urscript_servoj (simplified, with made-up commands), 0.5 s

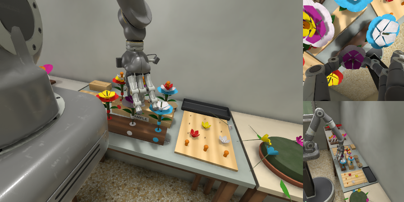R joints -21 25 -26 130 8 36 109, 456 -23 181, -3 -3 -100, -72 -69 4, 60, tips 0 -43 176, 30 116 165, 0 40 178, -30 114 166. Torso joints 840. Base. Camera -23 -204 451, 85 19 -49, 27 -96 8
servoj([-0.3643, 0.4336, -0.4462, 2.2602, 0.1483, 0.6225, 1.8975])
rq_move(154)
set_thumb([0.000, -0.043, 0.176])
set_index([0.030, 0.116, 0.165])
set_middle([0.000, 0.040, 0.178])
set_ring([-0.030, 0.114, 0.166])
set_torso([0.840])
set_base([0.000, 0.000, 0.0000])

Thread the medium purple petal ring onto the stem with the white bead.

servoj([-0.3640, 0.4325, -0.4457, 2.2620, 0.1506, 0.6192, 1.8974])
rq_move(157)
set_index([0.030, 0.117, 0.164])
set_ring([-0.030, 0.116, 0.165])
set_base([0.000, 0.000, -0.0002])
